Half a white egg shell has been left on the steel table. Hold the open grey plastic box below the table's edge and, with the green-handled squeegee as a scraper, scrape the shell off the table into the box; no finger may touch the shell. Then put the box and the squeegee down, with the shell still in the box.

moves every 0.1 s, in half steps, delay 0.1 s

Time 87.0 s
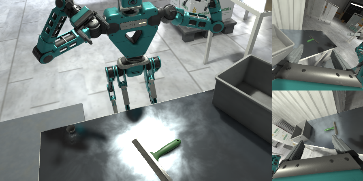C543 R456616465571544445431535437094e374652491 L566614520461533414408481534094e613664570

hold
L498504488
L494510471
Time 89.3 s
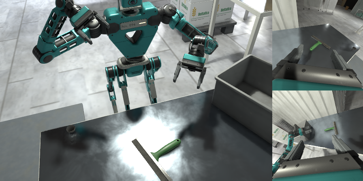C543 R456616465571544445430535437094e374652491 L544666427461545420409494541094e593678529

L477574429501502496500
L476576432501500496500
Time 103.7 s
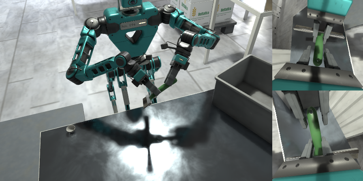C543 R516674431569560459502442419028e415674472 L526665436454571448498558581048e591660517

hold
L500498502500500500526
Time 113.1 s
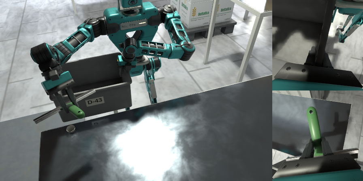C543 R433650386534583456422499438028e398646472 L469700494474595519594521527020e552666500

R463568510479518488500e425584552 L454576487
R459572511477520488500 L454576487
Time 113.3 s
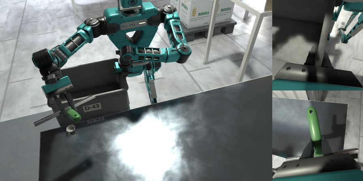C543 R429657387534578448418498443028e390655477 L464709493474595519594521527020e548670501

R460574512477520488500 L454576487
R460574512477518486500 L456576487
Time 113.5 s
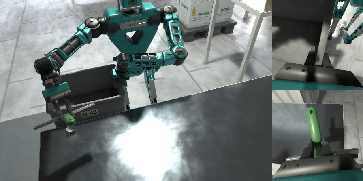C543 R424666388532572438413496451028e382662486 L459719492474595519594521527020e543674502

R459574511477518486500 L459568488
R459572511479520488500 L463558489
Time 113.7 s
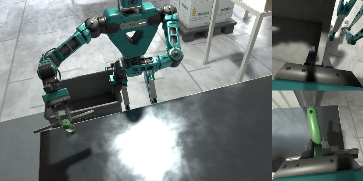C543 R419674389531564430410497457028e375665494 L455728490474595519594520527019e538677503

R462566512480518490500 L471542490
R466558511481516490500 L480528490
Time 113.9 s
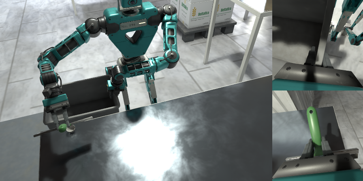C543 R415683390528557423407498465028e370666501 L452735489474595519594520527019e534679504

R475544509486512493500 L488514484
R485530505491508496500 L496504478
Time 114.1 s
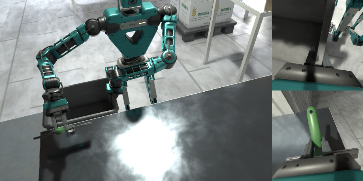C543 R411689392526551418405500470028e368667505 L450738488474595519594521527019e533680505

R493514504 L499496484
R498504502498502500500
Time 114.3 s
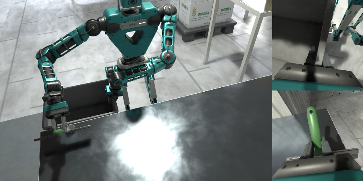C543 R410692392525548416404500472028e367667506 L450739486473594519594521527019e532680505

R500498500498500500500
hold
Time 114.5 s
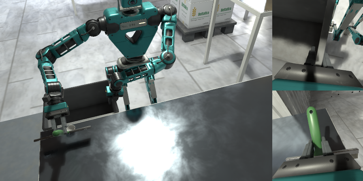C543 R410692392524547415404500473028e367667506 L450739486473595519594521527019e532680505

R500498502
R500500502
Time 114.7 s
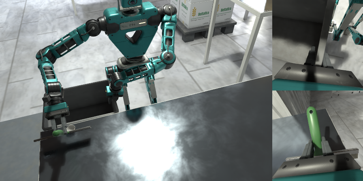C543 R410692392524547415404500472028e367667506 L450739486473594519594521527019e533680505

R499514504
R499530506
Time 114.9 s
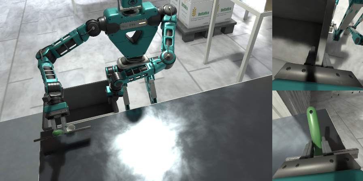C543 R410692392524547415404500472028e367668507 L451739486473594519594521527019e533680505

R500538508
R498538511
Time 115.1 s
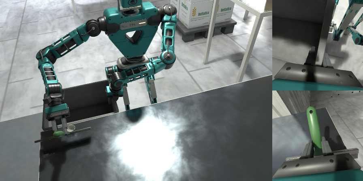C543 R409697393524547415404500472028e367669508 L451739486473594519594521527019e533680505

R494530522
R489520535
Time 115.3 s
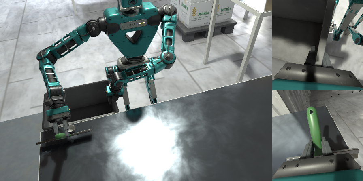C543 R409701394524547415404500472028e366669509 L451739486473594519594521527019e533680505

R485508548
R484500552
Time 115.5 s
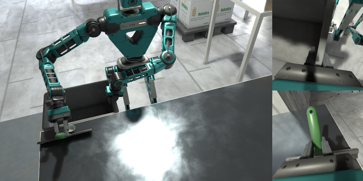C543 R407703399524547415404500472029e364666513 L451739486473594519594521527019e533680505

R488502550e476450530
R492502542e481462528
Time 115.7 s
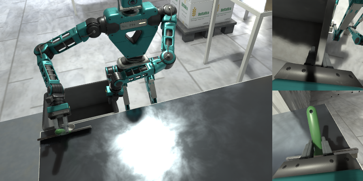C543 R406703404524547415404500472029e361660517 L451739486473594519594521527019e533680505

R492502542e488490533 L495492497
R487502548e490512549
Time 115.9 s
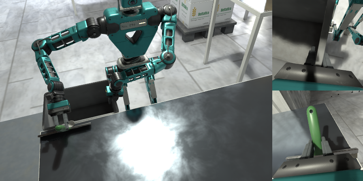C543 R405703409525547415404500472028e359659521 L451739486473594519594521527019e532680505

R484502552e492522559
R484502550e494520558
